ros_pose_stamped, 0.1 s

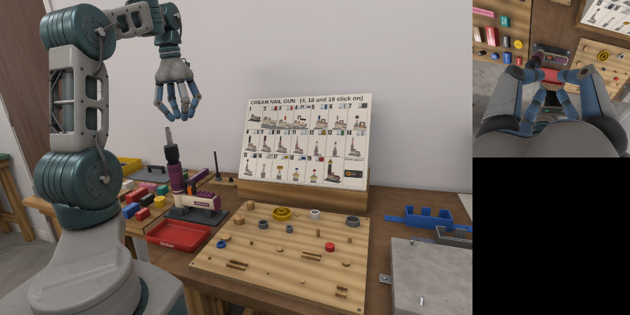R 547 107 328, 0 0 -100, -63 -78 0, 38, tips 0 -29 158, 28 0 157, 0 28 157, -28 0 157. Base. Camera -156 -351 446, 88 37 -31, 35 -93 -11
pose: {position: {x: 0.5469, y: 0.1069, z: 0.3276}, orientation: {x: 0.943, y: -0.334, z: 0.002, w: 0.000}}
gripper: {position: 0.0384}
thumb: {thumb_x: 0.0000, thumb_y: -0.0293, thumb_z: 0.1577}
index: {index_x: 0.0278, index_y: 0.0000, index_z: 0.1571}
middle: {middle_x: 0.0000, middle_y: 0.0281, middle_z: 0.1573}
ring: {ring_x: -0.0278, ring_y: 0.0000, ring_z: 0.1572}
base: {forward: 0.0000, left: 0.0000, turn_left: 0.000}

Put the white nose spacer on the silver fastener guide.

pose: {position: {x: 0.5511, y: 0.0547, z: 0.3128}, orientation: {x: 0.965, y: -0.262, z: 0.000, w: 0.001}}
gripper: {position: 0.0393}
thumb: {thumb_x: 0.0000, thumb_y: -0.0289, thumb_z: 0.1570}
index: {index_x: 0.0278, index_y: 0.0000, index_z: 0.1569}
middle: {middle_x: 0.0000, middle_y: 0.0293, middle_z: 0.1577}
ring: {ring_x: -0.0290, ring_y: 0.0000, ring_z: 0.1576}
